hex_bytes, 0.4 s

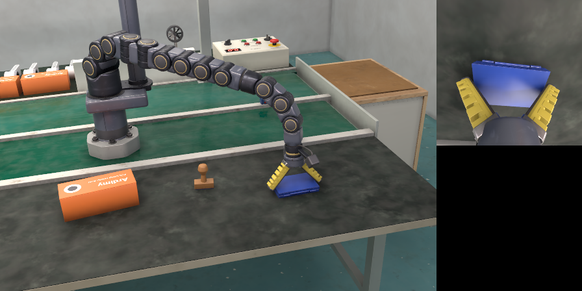R 165 678 1085, 3 99 -12, -97 0 -25, 88. Camera 687, -2 45 89, 100 5 0

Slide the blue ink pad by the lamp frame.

7FA85F6F0800800800007
